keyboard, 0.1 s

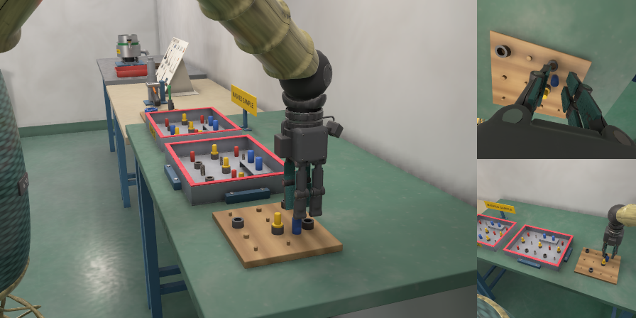R 107 356 825, 0 100 0, 29 0 -96, 31. Camera 428, -1 31 95, 100 2 0

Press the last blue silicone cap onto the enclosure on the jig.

> f7
